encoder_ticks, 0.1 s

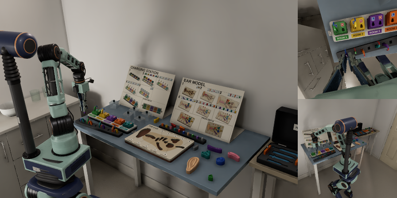R joints -52 14 -32 113 9 55 25, 413 167 108, 0 0 -100, -18 -98 -1, 8. Torso joints 290. Base. Camera -1003 -1048 935, 81 42 -40, 44 -90 -5
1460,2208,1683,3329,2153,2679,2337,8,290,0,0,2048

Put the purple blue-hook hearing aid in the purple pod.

1516,2225,1625,3312,2174,2696,2241,0,289,0,0,2048
